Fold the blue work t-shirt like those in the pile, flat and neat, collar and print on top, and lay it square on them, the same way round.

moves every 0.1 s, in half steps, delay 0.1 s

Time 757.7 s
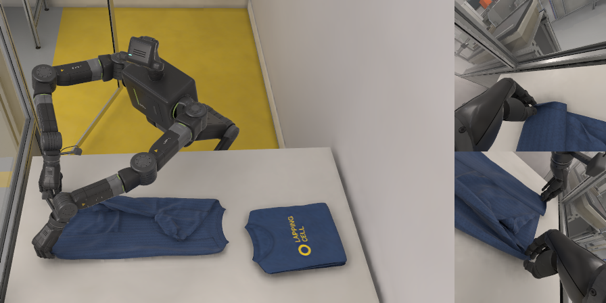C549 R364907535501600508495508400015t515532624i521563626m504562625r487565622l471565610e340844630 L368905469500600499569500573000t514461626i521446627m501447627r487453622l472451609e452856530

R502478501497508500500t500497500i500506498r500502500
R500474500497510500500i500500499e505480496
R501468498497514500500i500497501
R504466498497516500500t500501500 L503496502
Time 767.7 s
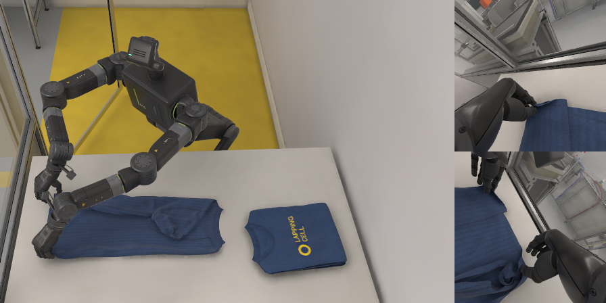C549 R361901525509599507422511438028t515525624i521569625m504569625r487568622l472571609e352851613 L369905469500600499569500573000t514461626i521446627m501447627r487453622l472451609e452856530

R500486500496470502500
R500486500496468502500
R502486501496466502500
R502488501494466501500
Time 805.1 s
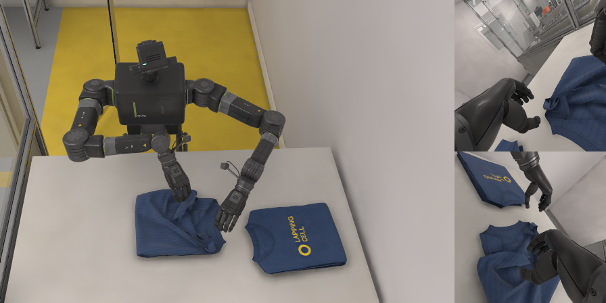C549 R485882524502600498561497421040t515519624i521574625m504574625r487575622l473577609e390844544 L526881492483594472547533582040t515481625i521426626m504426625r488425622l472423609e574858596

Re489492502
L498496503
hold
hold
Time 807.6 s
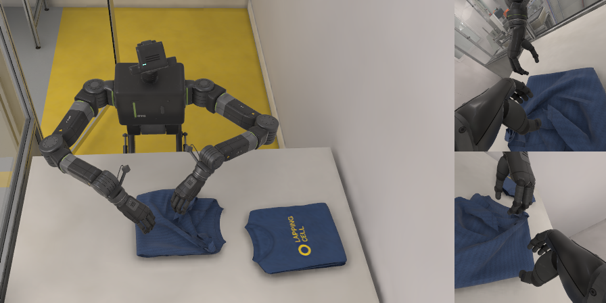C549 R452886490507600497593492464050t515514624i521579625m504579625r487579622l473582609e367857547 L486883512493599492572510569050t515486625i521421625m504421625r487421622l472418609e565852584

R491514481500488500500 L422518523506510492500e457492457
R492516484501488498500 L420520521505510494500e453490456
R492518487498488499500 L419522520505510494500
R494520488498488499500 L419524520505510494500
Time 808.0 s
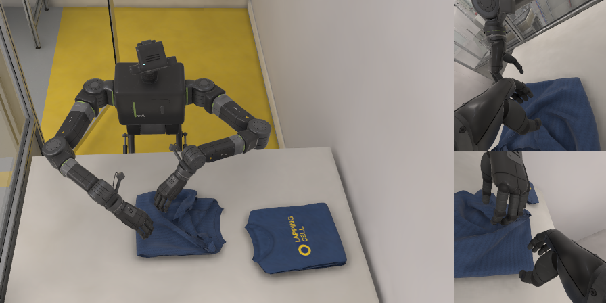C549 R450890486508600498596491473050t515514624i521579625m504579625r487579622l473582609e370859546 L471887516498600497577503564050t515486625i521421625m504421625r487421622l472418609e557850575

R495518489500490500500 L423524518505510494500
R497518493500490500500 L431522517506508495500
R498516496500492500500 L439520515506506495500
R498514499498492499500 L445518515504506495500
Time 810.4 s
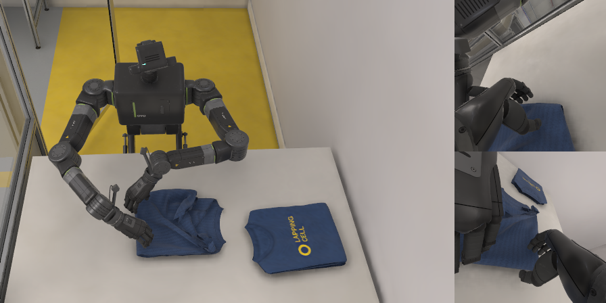C549 R450900483509600499598491484050t515514624i521579625m504579625r487579622l473582609e375865545 L445900522505600504583493556050t515486625i521421625m504421625r487421622l472418609e536853561

R499524502 L496524502
R500522500 L496522502
R500516500499498502500 L496516502500498500500
R499510502 L497510500
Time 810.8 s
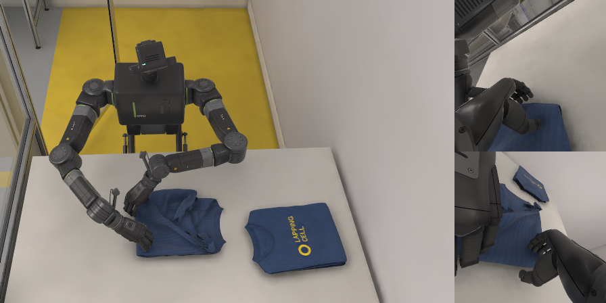C549 R449906483509600499598491485050t515514624i521579625m504579625r487579622l473582609e375868546 L444906522506600504583493556050t515486625i521421625m504421625r487421622l472418609e535856561

R500504503 L499504502
hold
hold
hold
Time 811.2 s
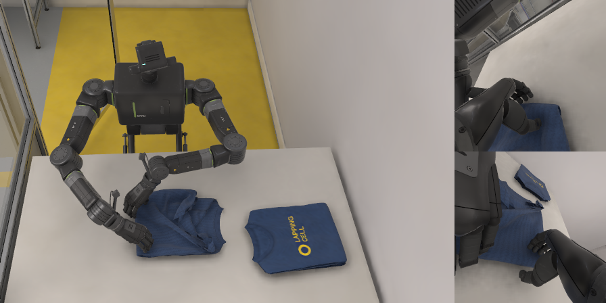C549 R449908482509600498599491486050t515514624i521579625m504579625r487579622l473582609e375869546 L443907522506600504582493557050t515486625i521421625m504421625r487421622l472418609e534857560

R500498503 L500500503
R500500503 L500502503
R500504503 L500504503
R502506501 L502506501
R502504501 L502506501
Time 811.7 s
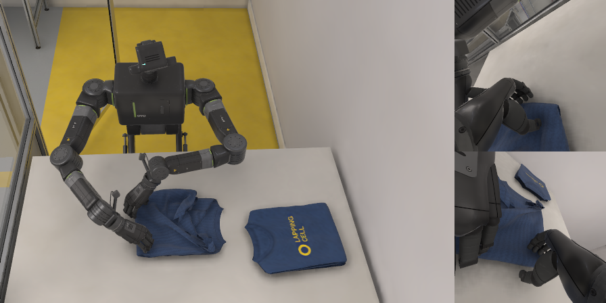C549 R449908482509600498599491485050t515514624i521579625m504579625r487579622l473582609e375869546 L443908522506600504582493557050t515486625i521421625m504421625r487421622l472418609e535857561

R500504503 L502506501
R500504503 L500504503
R500506503 L500506503
L500506503
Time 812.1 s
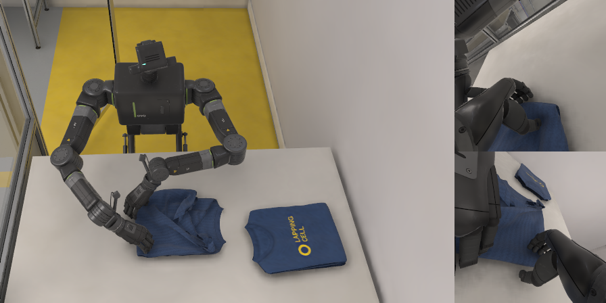C549 R450909482509600498599491485050t515514624i521579625m504579625r487580622l473582609e376870546 L443910522506600504582493557050t515486625i521421625m504421625r487421622l472418609e535858561

L500506503
R500502503 L502506501
Rr500501500
Rm500501500
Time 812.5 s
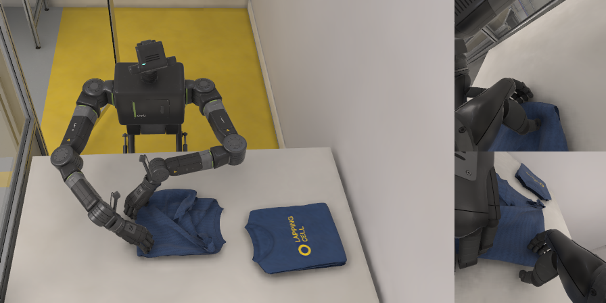C549 R450910483509600498599491485050t515514624i521579625m504579625r487580622l473582609e376870546 L444911522506600504582493557050t515486624i521421625m504421625r487420622l472418609e535859561

R500502500
hold
R500502503
Rm499501501
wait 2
Ri500501501m500501501
L500504503
R499504502
R500506500r501500500 L500506503
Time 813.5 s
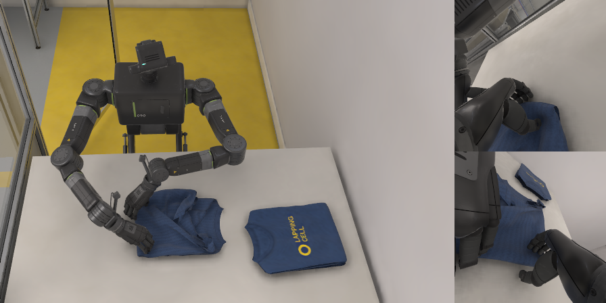C549 R450910483509600498599491486050t515514624i521579626m504579625r487580622l473582609e376871546 L443911522506600504582493557050t515486624i521421625m504421625r487420622l472418609e534859561

hold
Rr500499500
R500506503i500501499m500502501 Lt501499500
hold
hold
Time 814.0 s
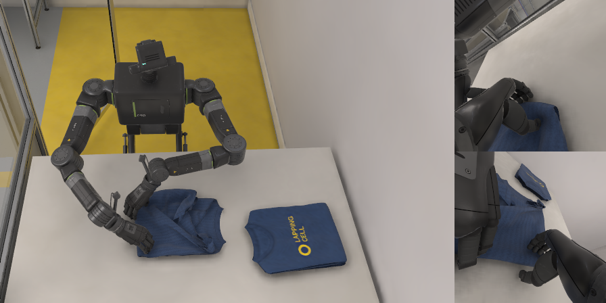C549 R450910482509600498598490486050t515514624i521579625m504579625r488580622l473582609e376871546 L443911522506600504582493557050t515486624i521421625m504421625r487420622l472418609e534859561

hold
Rt500505500i500496500m500495500r500495500l500496500 L503506502t500495500i500505500m500505500r500505500l500504500
R502506501 L505506504
R504506501t500505500i500495500m500495500r500495500l500496500 L506506505i500505500m500505500r500505500l500504500
R504506501t500504500i500496500m500495500r500495500l500496500 L506506505t500495500i500505500m500504500r500505500l500504500
R504504501t500504500i500496500m500496500r500495500l500496500 L505506506i500506500m500504500r500505500l500504500
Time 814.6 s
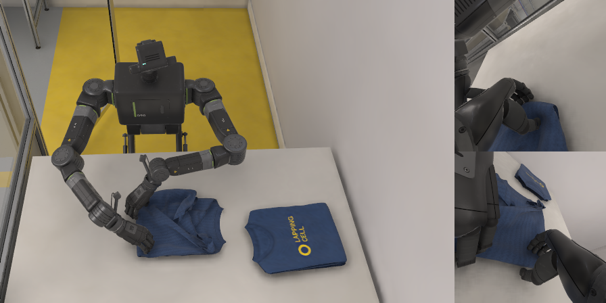C549 R451910482510600498598490486042t515519624i521576625m504575625r488575622l472578609e377871546 L444911522506600504582493557042t515483624i521426626m504426625r487425622l472422609e535859561

R504506501t500504500i500496500m500496500r500495500l500496500 L505506506t500496500i500506500m500504500r500505500l500504500
Rt499504500i500496501m500496501r500495500l500495500 L506506505t500496500i500506500m500504500r500506500l500504500
R502506501t499504500i500496501m500496501r500495500l500495500 L506506505t500496500i500506500m500504500r500506500l500505500
R504506501t500505500i500495500m500496501r500495500l500495500 L505506506t500496500i500506499m500504500r500506500l500505500
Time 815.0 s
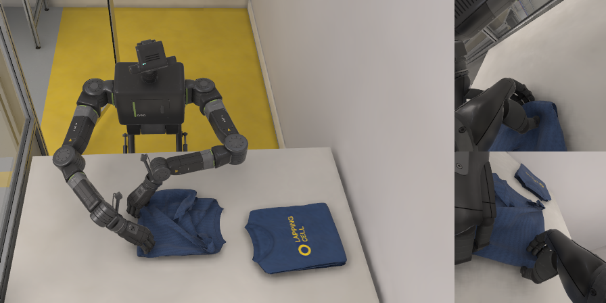C549 R452910482510600498598490486033t515523625i521571625m504570625r488570622l472572609e378871546 L445911523506600504582493557032t515480624i521433626m504431625r487431622l472428609e536859561

R504508501t500505499i500493499m500495500r500494500l500495500 L505506506t500496500i500506499m500504500r500506500l500505500
R504508501t500506499i500493499m500495500r500494500l500495500 L506506505t501496500i500505500m500504500r500506500l501506500
R503508500i500494500m500496501r500494500l500494500 L506506505m500504500r500506499l501506500
R503506500t500504500i500495500m500496501r500494500l500494500 L506506505t500496500i500504500m500504500r500507499l500506500
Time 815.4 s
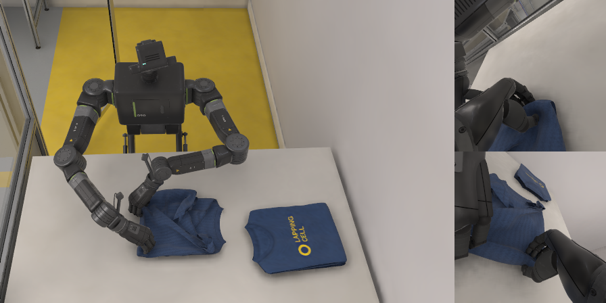C549 R453910482510600498598490486024t515526624i521565625m504565625r488563622l472566609e379871545 L446911523506600504582493557022t515475624i521440625m504436625r487438622l472434609e537859562

R502508501t500504500i500494499m500496500r500494500l500494500 L505508506i500505500m500505500r500507499l500506500
R502508501t500505500i500493499m500495500r500494499l500494500 L505508506t500496501i500506500m500505500l500506500
R503508500t500506500r500493499l500494500 L507506507i500506500m500505500r501507499l500506500
R503508500t500502500i500494500m500496501r500494499l501494500 L508506506t501495500i500507499m500505500r501507499l500506500
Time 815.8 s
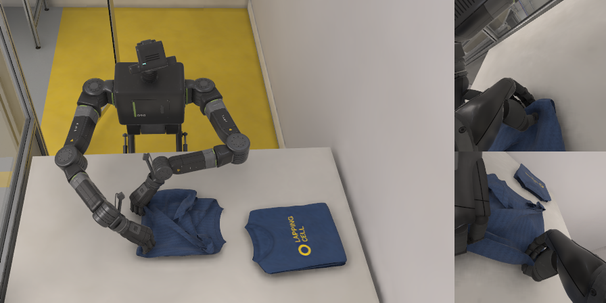C549 R454910482509600498599490486017t515528625i521561626m504560625r487557622l472558609e380870545 L447911524506600504582493557015t514472624i521444626m504441625r487443622l472442610e538859562

R504508501i500494499m500496500r500494500l501494500 L508508506t501494500i500508498m500505500r501507499l500506500
Ri500493499m500495500r500494500l500495500 L505508506t501493500m500506500r500507499l501505499
R500508500i500493499m500495500r500495500 Lt501498500i499503499m500506500r500507499
L504508505m500507499r500504499
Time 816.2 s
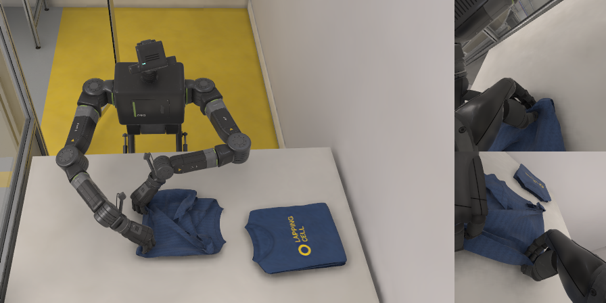C549 R455910482509600498599491486015t516526626i521556626m504555625r487551622l472550610e381870545 L447910524505600503582494556008t514470625i522448626m504446626r487447623l472449610e539859563

Ri500493499m500495500 Lt502489497i499506498m500503498r501504498l500501500
Ri500493498m500495500 Lt503475492i499513495m500505496r502506497
R496506499t499510498i499497499m501500500 Lt505464486i498519492m501508495r502507497
Rt500523494i498492497m501497498 Lt505463483i497520490m501510494
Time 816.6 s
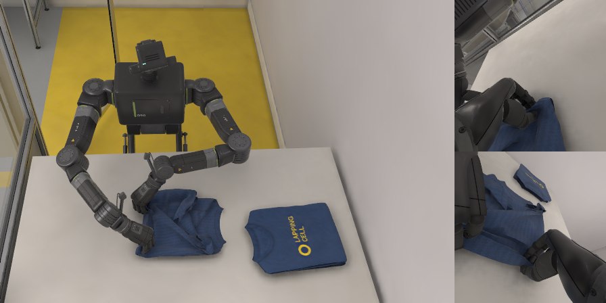C549 R456910482509600498599491486012t516524626i522552626m504551626r487548622l472549610e381870545 L448910524506600503582494556005t514469625i522448626m504448626r487449623l472451609e539859563

Rt502535488i498486494m501494496 Lr501506497
Rt503540483i498480491m500490495 Lt505464483i497521490
hold
Lm501511494
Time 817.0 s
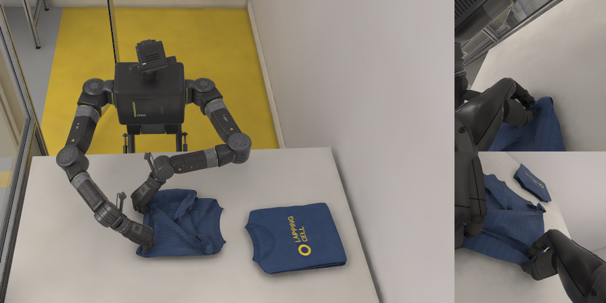C549 R455910482509600498599491486006t517531625i521552626m504551625r487549622l472549610e381870545 L448910524506600503582494556003t514466624i522448626m504448626r487450622l473451609e539859563

Rt502537483i498479490
Rm503490495 Li496522490
Ri498479490
Rm502489495
hold
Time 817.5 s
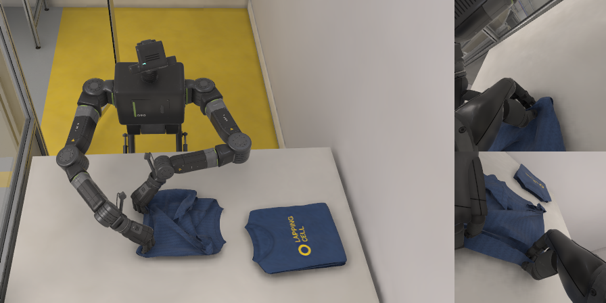C549 R455910482509600498599491486005t517532625i520552626m505551625r487549623l472549610e381870545 L448910524505600503582494556003t514466624i522448626m503448626r487450622l473451609e539859563

hold
L502506504501500498500
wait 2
R498504499500502500500 L503504502
R500500500 L505500504
R503494500 L509494501500498500500
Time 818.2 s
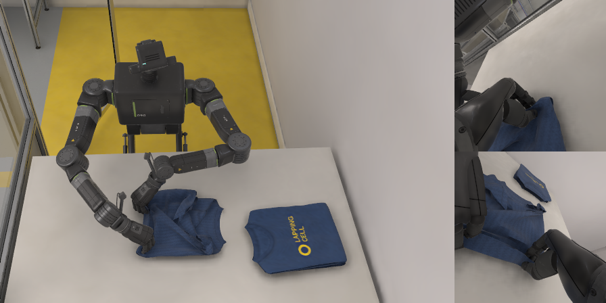C549 R455909482509600498599491486005t517531625i521552626m504551625r487549623l472549610e381870545 L448910524506600504583493556003t514466624i522448626m503448626r487450622l473451609e539859563

R504488501501502498500 L510486503499498502500
R506482502 L510480503
R506476502500502497500t502537484i498478490 L510476503500500503500
R509470501 L512470501500498503500
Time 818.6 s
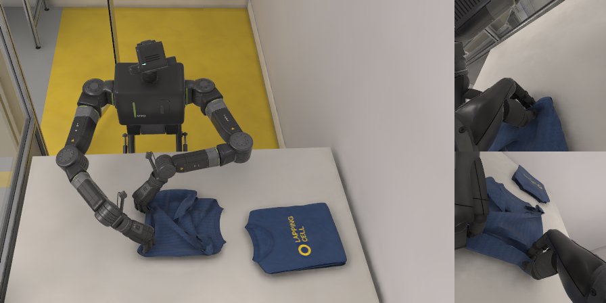C549 R456907482510599499598490485004t517533624i521552626m504551626r487548622l472549610e381869545 L450908524505600503582494557002t514466624i522448626m503449626r487450622l473451609e541858563

R510466503498502496500m501488494 L513468499498498503500
R513462502499502494500 L514464501
R512458501499502494500t503537483i498477489m502487494 L516460499498498503500
R513454502499502494500 L517456497
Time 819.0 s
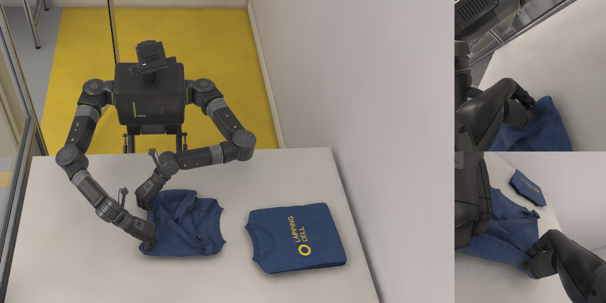C549 R459902482513599498598487484003t516533625i520552626m502551626r487548622l472549610e381867544 L452902524503600502582496557002t514466624i522448626m503449626r487450622l473451609e543856565

R513452502499502494500 L518452498498498503500
R514450501499502494500 L518448498498498503500
R514446501499502494500 L518446498496496505500
R516442502499502492500 L518442498496496505500e516476512
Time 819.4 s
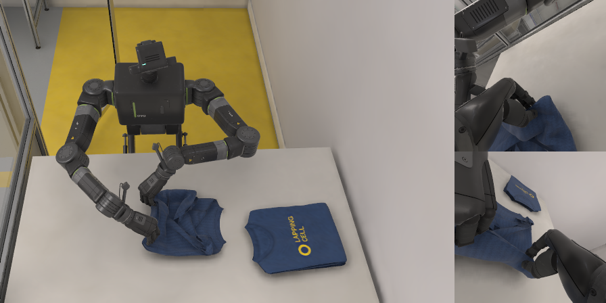C549 R461893482516599498597484483003t518533625i522552626m509552627r487548622l472549610e383864544 L456893523501600501581499559002t514466624i522448626m503449626r487451622l473451609e547852567

R514442501499502492500e511472495 L518444498495496506500e518476513
R516442499499502492500 L518442498495496506500
R514440498497502493500 L517440497495496506500
R513442499499500492500 L518442498495496506500
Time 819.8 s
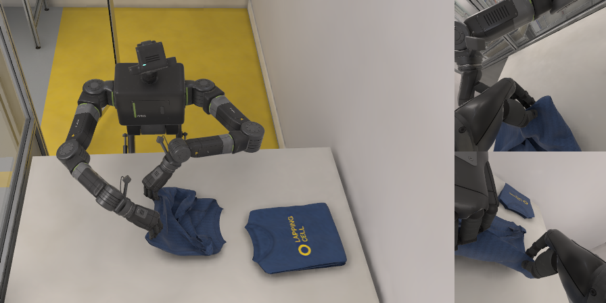C549 R465881481521598496596478481003t518534625i522552626m509552627r487548622l472549610e384859543 L459882522497600498579504561002t514466624i522448626m503449626r487451622l473451609e550848570

R513442499499500492500 L517442497495496506500
R513442499499502492500 L516442499494496505500
R513442499497502493500 L513440499494496505500
R508442499497502490500 L513440499495494506500
